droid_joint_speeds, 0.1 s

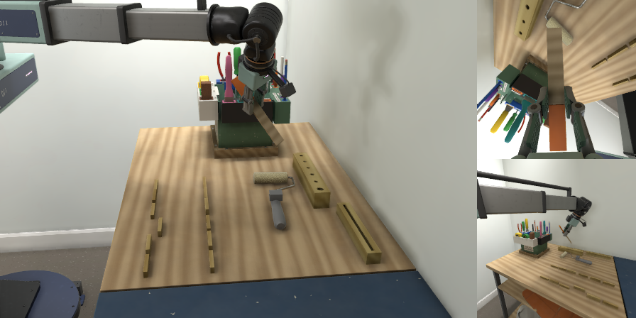R joints 25 91 173 173 28 -104 29, 780 -225 225, -1 50 -86, -77 -56 -32, 23. Torso joints 691. Base. Camera 644 -1293 560, 8 91 -41, 100 -9 0

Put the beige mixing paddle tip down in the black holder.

[-0.17, 0.03, 0.042, 0.042, 0.66, -0.23, 1.20, 0.99, 0.000, 0.000, 0.000, 0.00]
